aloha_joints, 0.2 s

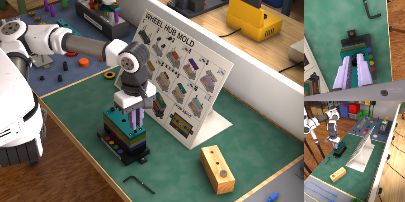R joints -70 97 79 133 75 92 26, 579 9 1016, -2 -3 -100, -100 0 2, 12. Torso joints 677. Base. Camera 56 -748 1861, 47 61 -64, 79 -61 0
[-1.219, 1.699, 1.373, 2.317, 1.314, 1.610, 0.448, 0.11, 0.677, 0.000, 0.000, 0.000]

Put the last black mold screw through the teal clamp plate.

[-1.220, 1.683, 1.409, 2.327, 1.349, 1.592, 0.445, 0.00, 0.678, 0.000, 0.000, 0.000]
